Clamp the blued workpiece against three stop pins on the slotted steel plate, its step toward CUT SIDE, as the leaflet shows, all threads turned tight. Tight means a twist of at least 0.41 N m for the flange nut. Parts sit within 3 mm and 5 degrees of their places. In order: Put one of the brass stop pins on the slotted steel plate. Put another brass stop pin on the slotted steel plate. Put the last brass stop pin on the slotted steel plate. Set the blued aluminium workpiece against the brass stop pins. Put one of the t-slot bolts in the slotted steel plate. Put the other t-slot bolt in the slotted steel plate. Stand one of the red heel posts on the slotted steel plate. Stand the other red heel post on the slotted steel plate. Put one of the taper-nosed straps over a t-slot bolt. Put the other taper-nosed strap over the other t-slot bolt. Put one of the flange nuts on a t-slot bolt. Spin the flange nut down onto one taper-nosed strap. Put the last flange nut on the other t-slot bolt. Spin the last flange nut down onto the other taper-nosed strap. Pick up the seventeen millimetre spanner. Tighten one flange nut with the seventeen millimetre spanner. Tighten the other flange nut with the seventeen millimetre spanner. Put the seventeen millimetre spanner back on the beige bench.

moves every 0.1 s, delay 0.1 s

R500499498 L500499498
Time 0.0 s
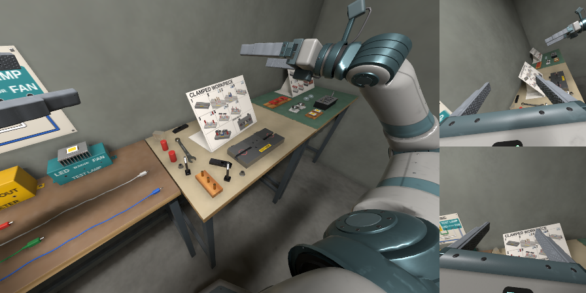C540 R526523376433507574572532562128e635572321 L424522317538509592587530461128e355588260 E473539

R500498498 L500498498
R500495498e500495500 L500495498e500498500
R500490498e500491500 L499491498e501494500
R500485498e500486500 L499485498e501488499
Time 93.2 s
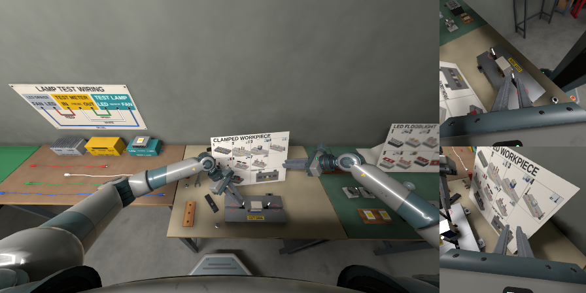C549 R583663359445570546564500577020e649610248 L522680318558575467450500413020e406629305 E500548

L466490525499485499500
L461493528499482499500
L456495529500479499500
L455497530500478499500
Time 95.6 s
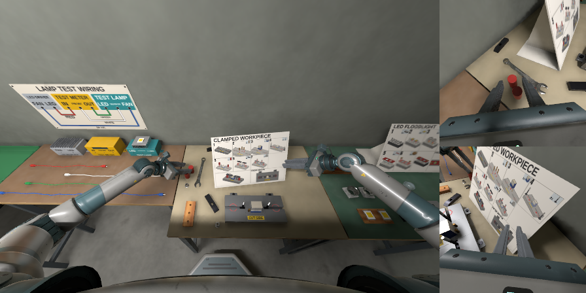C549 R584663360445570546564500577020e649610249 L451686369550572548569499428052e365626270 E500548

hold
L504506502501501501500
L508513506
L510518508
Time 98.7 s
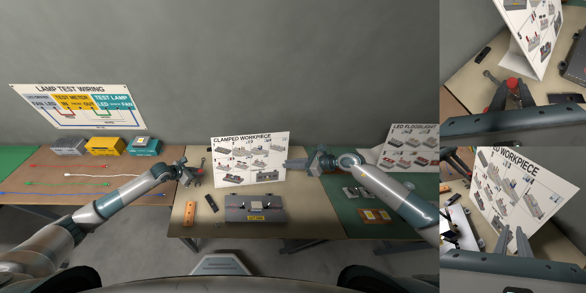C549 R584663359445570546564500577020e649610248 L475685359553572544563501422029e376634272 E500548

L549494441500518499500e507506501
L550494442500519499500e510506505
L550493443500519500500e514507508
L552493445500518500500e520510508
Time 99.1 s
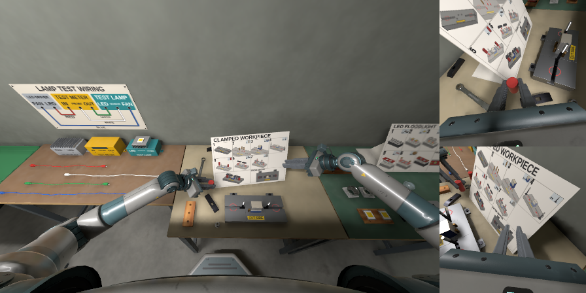C549 R584663360445570546564500577020e649610249 L491683340561572533546501411029e378637271 E500548

L552492447500516500500e526512509
L550493453499513499500
L546494459499510499500
L536500468500507500500
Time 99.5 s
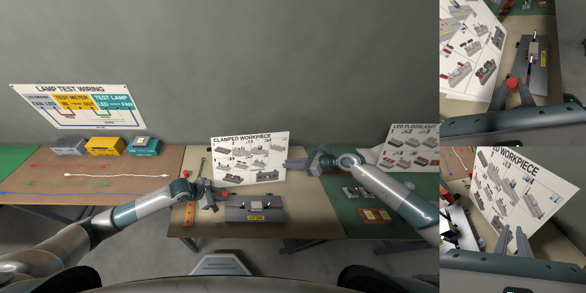C549 R584663360445570546564500577020e649610249 L508682324566572521530501405029e386641273 E500548

L527504474500505500500
L516505483
hold
L501500496500501499500
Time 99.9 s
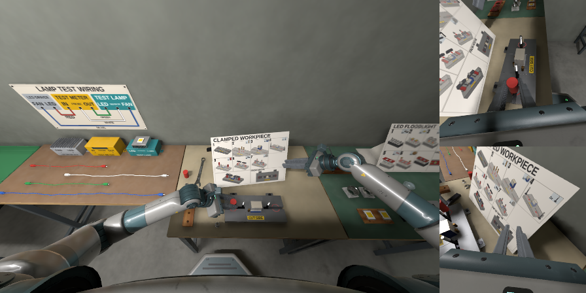C549 R584663360445570546564500577020e649610249 L517683316567572518525500403029e393645273 E500548

L499499499
hold
hold
L499502499
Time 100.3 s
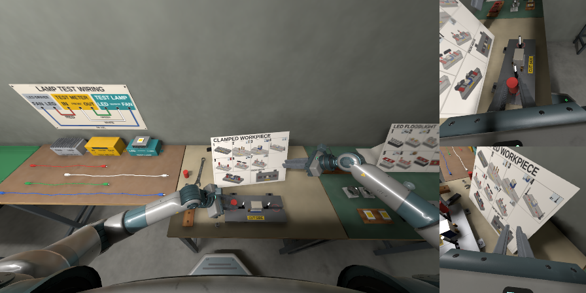C549 R584663360445570546564500577020e649610249 L517683316567572517524500403029e393646272 E500548

L499505499
L499508498
L499508499
L499506499
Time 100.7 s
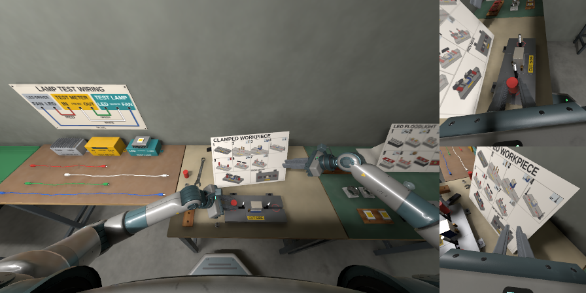C549 R584663360445570546564500577020e649610249 L517685316567572517524500403029e393646272 E500548

L499504499
L499502499
L499502499
hold
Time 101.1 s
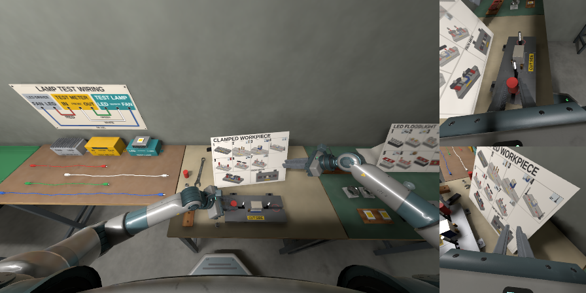C549 R584663360445570546564500577020e649610249 L517687316567572517524500403029e394646271 E500548

hold
L499500499500500500515
hold
hold
hold
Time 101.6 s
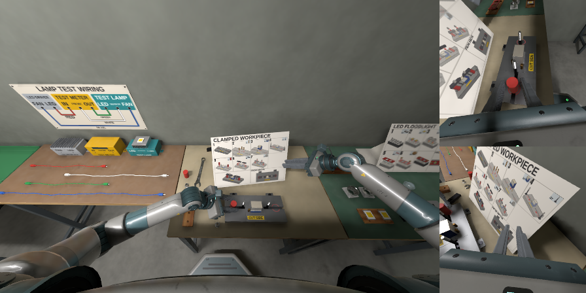C549 R584663360445570546564500577020e649610249 L517688316567572517524500403044e394646271 E500548

L498498499
L492491497
L486482496
L481475495
L478472496
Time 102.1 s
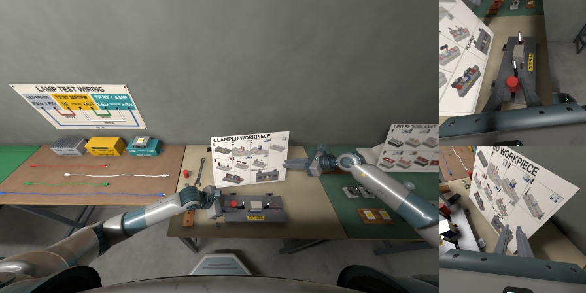C549 R584663360445570546564500577020e649610249 L515686315567572517524500403044e392645271 E500548

L473475501
L468480508500501500500
L460485516500502500500
L454489523500503501500e460464513
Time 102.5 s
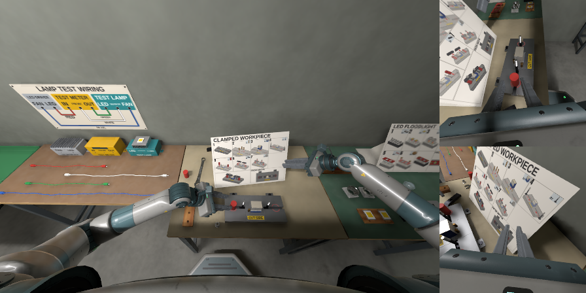C549 R584663360445570546564500577020e649610249 L507677316567572517524500403044e384641272 E500548

L448491529500503502500
L444494532499502503500
L442496535499501503500
L442498537499500503508
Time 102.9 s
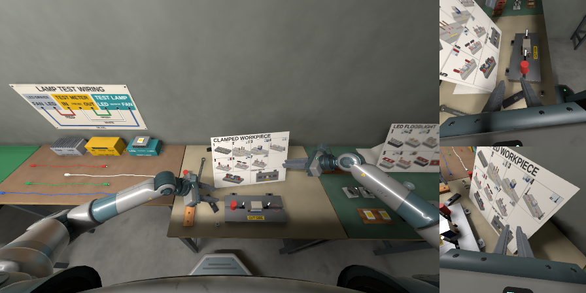C549 R584663360445570546564500577020e649610249 L492675324566574515521501402044e371629275 E500548

L443501538499499503500
L444503539499498502500
L445506540500498502500
L446508541500497501500
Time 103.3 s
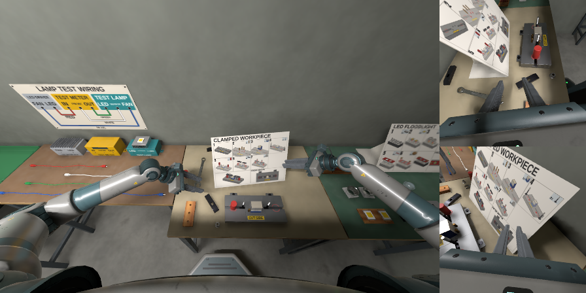C549 R584663360445570546564500577020e649610249 L473675337564576514522500402052e362618277 E500548

L447511542
L450513541501498499500
L455515538501499498500
L462516533501499497500
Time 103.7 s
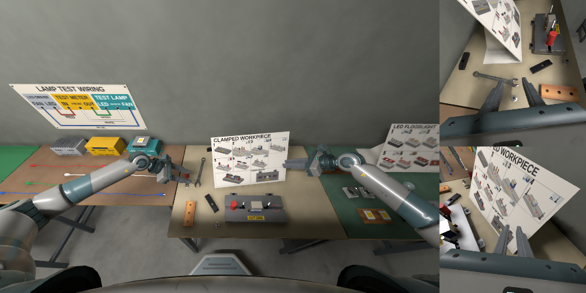C549 R584663360445570546564500577020e649610249 L456678351563576515524500403052e358613277 E500548

L470517527501499497500
L478516520
L486511511501500499500
L493505505501500499500
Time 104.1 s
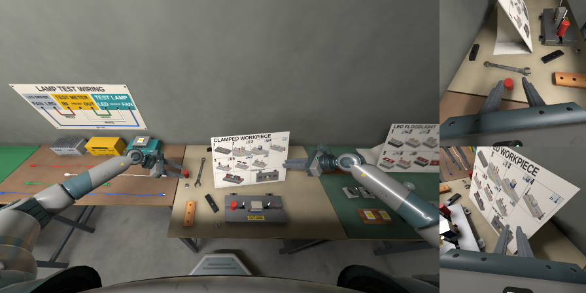C549 R584663360445570546564500577020e650610248 L445684361566574516525499403052e360614278 E500548

hold
hold
hold
hold
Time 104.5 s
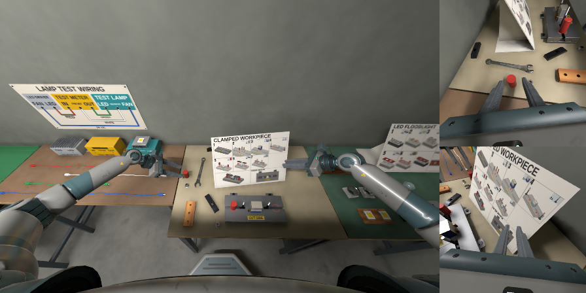C549 R584663360445570546564500577020e649610248 L443686362566573517525500403052e360615278 E500548

L505507502
L510514505
L513519506
L513518506500500501500
L511516504
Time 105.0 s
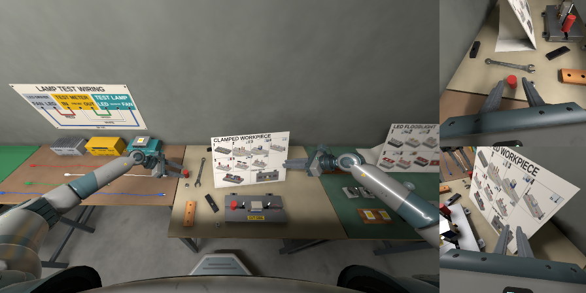C549 R584663360445570546564500577020e650610249 L446689364566573517525500403052e363617280 E500548

L510513502
L507511501
L505508500
L504505500
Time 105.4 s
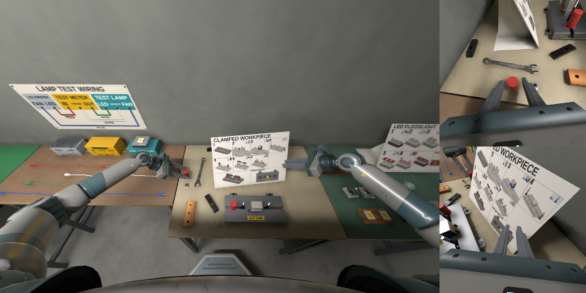C549 R584663359445570546564500577020e649610248 L449694365566573517524500403052e367620281 E500548

hold
hold
L499499499500500500460
L499499499500500500460
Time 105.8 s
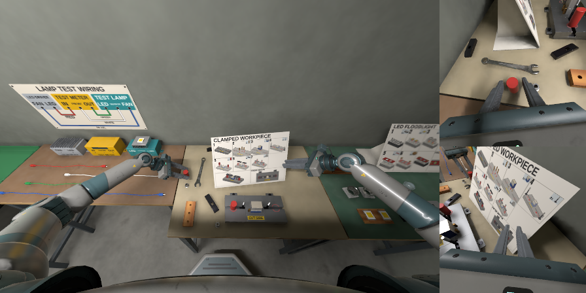C549 R584663359445570546564500577020e649610248 L450696365566573517525500403052e368621282 E500548

L499499499500500500460
L499499499500500500490
L499499500500500500490
L499499500500500500490
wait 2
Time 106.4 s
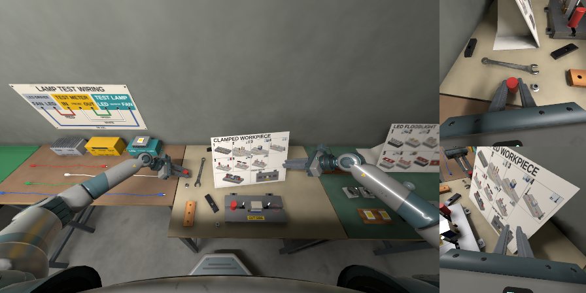C549 R584663360445570546564500577020e649610248 L450696365566573516524500403029e368621282 E500548

L500499499
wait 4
L502489497
L506478495
L517470490
L530468483501501499500
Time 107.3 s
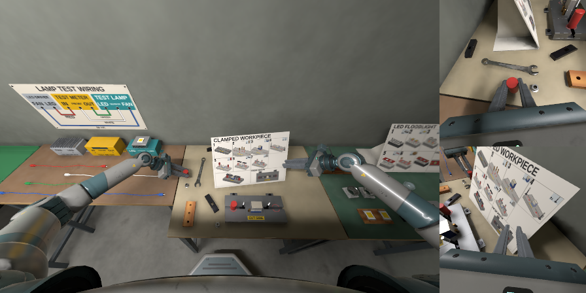C549 R584663359445570546564500577020e649610248 L451694365566574517525500403029e367620282 E500548

L543471477
L552473474500501499500
L558477473
L561479474
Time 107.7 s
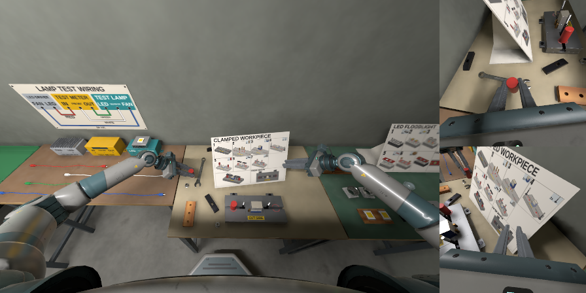C549 R584663359445570546564500577020e650610248 L463684359566573517524500403029e366619282 E500548

L562481474500501499500
L562483475
L563484477500502499500
L563485478
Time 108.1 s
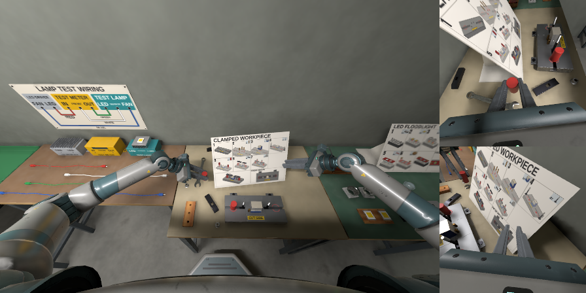C549 R584663359445570546564500577020e649610248 L483678351566573516523500403029e373623286 E500548

L564485479
L564486480501501499500
L564486480501502499500
L564487481e551515520
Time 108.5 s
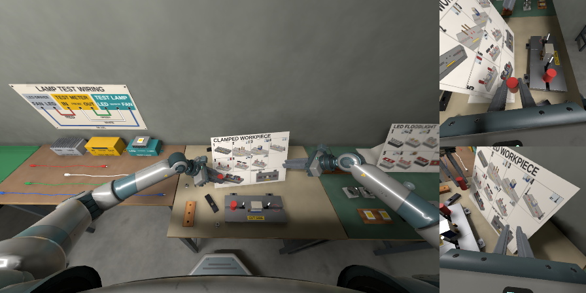C549 R584663359445570546564500577020e649610248 L504674344566573515522500402029e386630291 E500548

L564487482500502500500
L565488482500503500500
L565489483500503500500
L565490483500504499500
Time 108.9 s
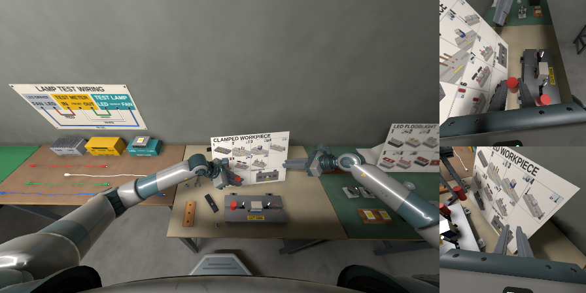C549 R584663359445570546564500577020e649610248 L526671338567573513519500402029e403635297 E500548

L565491482500504499500
L564493481500505499500
L564496479501506500500
L562500476501507500500
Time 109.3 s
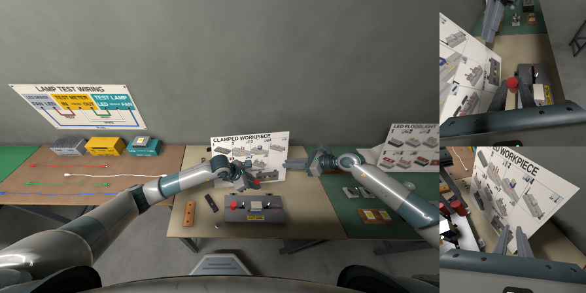C549 R583663359445570546564500577020e649610248 L547668333568573510515500401029e422637301 E500548

L555507471501508500500
L546514468500508499500
L532522466500508499500
L519528467500507499500
